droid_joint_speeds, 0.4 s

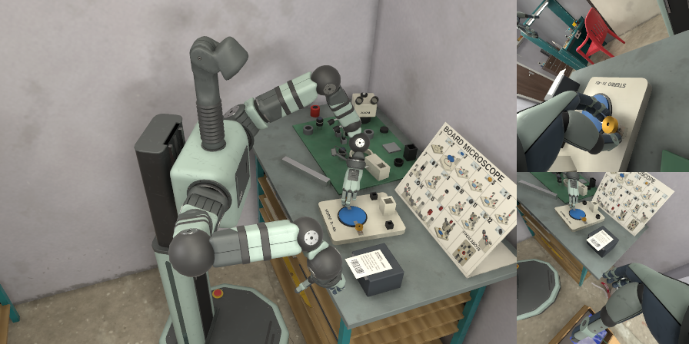R joints 162 57 27 106 63 -49 -75, 378 -306 254, -48 5 -88, 71 60 -35, 81, tips 13 -10 103, 18 89 104, 3 90 105, -11 90 102. L joints 122 16 -20 100 -49 -32 -95, 428 241 41, -1 1 -100, 6 100 1, 31, tips 13 -18 104, 20 -61 105, 5 -61 105, -9 -34 55. Torso joints 704. Base. Camera 432 -1028 1209, -19 75 -64, 98 21 -4

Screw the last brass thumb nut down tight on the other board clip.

[0.00, 0.00, 0.00, 0.00, 0.00, 0.00, 0.00, 0.00, 0.000, 0.000, 0.000, 0.000, 0.000, 0.000, 0.000, 0.000, 0.000, 0.000, 0.000, 0.000, 0.04, 0.01, -0.01, 0.09, 0.04, 0.12, 0.07, 0.61, 0.000, 0.000, 0.000, 0.000, 0.000, 0.000, 0.000, 0.000, 0.000, 0.000, 0.000, 0.000, 0.000, 0.000, 0.000, 0.000]
